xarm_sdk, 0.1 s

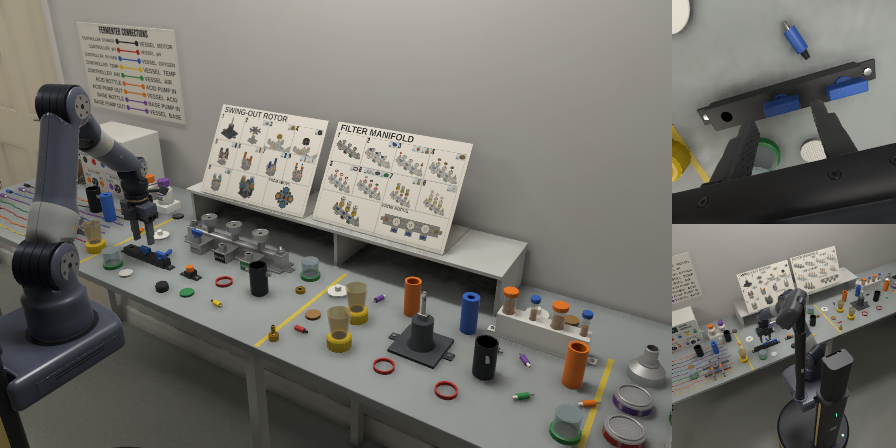R 442 156 75, -1 0 -100, 0 -100 0, 52. Base. Camera -536 -1184 853, 75 50 -43, 55 -84 -1
arm.set_servo_cartesian([442.5, 156.3, 74.7, -180.0, 0.3, 0.0])
arm.set_gripper_position(400)
base.move(0.0, 0.0, 0.0)

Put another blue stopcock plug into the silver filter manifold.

arm.set_servo_cartesian([443.7, 157.8, 52.1, -180.0, 0.3, 0.0])
